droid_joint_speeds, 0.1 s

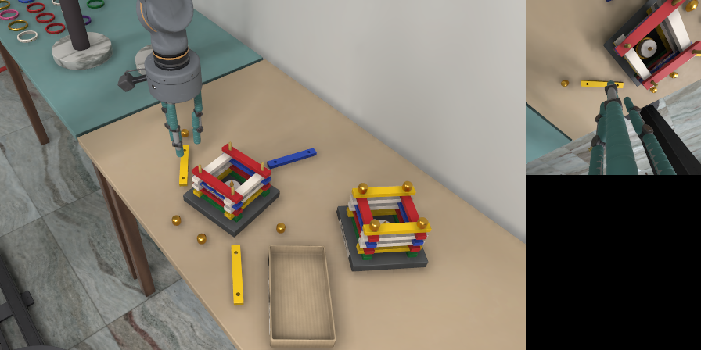R joints 7 -18 57 102 -6 23 -8, 589 49 106, 1 0 -100, 22 -97 0, 43. Torso joints 864. Camera 256 -592 760, 45 51 -73, 78 -63 4

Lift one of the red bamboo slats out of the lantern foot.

[0.26, -0.04, -0.26, 0.15, -0.12, 0.15, -0.86, 0.66, 0.000]
